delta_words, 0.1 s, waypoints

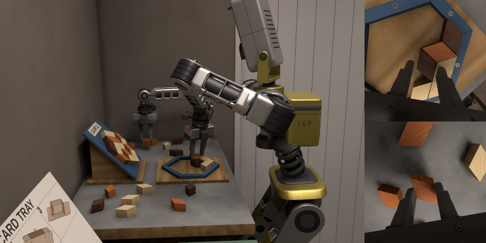R -184 478 1725, 0 100 0, 99 0 -13, 32. L 49 468 1438, -10 98 16, 85 0 52, 37. Base. Camera 538, -1 23 97, 100 2 0

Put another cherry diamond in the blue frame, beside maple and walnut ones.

R right 3 up 14 near 4 tipaway 0 close 3 L left 1 up 6 near 8 tipaway 1 open 16 B500500500
